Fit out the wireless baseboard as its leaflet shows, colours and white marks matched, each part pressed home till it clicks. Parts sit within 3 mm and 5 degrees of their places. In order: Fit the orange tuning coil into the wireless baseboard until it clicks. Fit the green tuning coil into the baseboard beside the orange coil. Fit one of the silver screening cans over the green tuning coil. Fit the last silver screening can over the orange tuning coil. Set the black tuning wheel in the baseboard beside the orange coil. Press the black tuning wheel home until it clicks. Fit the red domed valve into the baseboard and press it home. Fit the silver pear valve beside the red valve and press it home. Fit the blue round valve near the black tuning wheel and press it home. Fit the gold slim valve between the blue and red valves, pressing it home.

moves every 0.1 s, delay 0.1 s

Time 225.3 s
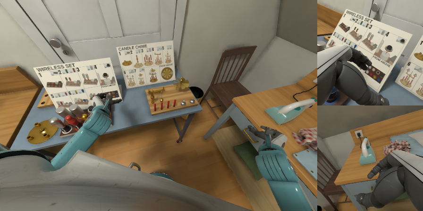C554 R612613301502555584600500497025t515519624i515575626m506544574e595602191 L442611344534555576591501458080t515501624i521406625m504406625e407604240

L518507515501512499500e494497513
L512505510501507499500e496498509
L505502504500503499500e498499504
hold
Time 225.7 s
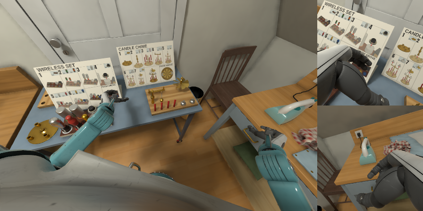C554 R612614301502555584600500497025t515519624i515575626m506544574e595602191 L448613348544553572586500448080t515501624i521406625m504406625e405603244

hold
hold
hold
hold
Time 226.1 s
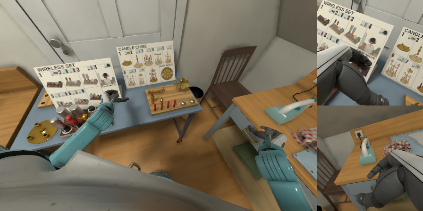C554 R612613301502555584600500497025t515519624i515575626m506544574e595602191 L448613348544553572585500448080t515501624i521406625m504406625e405603244

hold
hold
hold
hold
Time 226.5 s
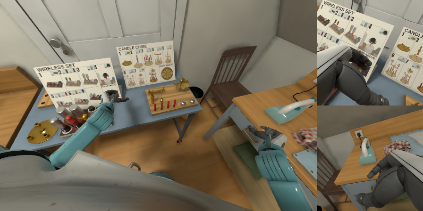C554 R612613301502555584600500497025t515519624i515575626m506544574e595602191 L448613348544553572585500448080t515501624i521406625m504406625e405603244

done
